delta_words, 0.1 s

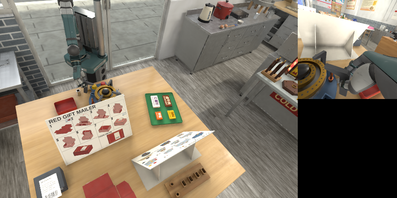R -327 858 803, 44 89 -14, -19 -6 -98, 6, tips 15 35 124, 23 56 126, 6 57 125. Base. Camera 1007, 10 76 64, 99 -13 0

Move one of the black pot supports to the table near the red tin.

R left 40 up 2 near 19 tipnear 3 ccw 3 tipleft 8 close 6t503524490i498486494m499488494
